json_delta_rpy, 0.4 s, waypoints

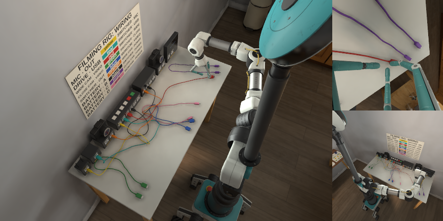R 417 -626 33, -33 -19 -93, -81 -46 38, 24, tips 0 -29 167, 12 7 199, -11 6 200. Base. Camera 146 500 1367, 25 -47 -85, -88 -47 0

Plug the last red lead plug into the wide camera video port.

{"arm": {"position": {"x": -0.1, "y": -8.5, "z": -21.2}, "rotation": {"roll": 0.1, "pitch": 0.0, "yaw": 8.2}, "thumb": {"thumb_x": 0.0, "thumb_y": 0.0, "thumb_z": -0.1}, "index": {"index_x": -0.1, "index_y": 0.0, "index_z": -0.1}, "middle": {"middle_x": -0.5, "middle_y": 0.8, "middle_z": -0.7}}}
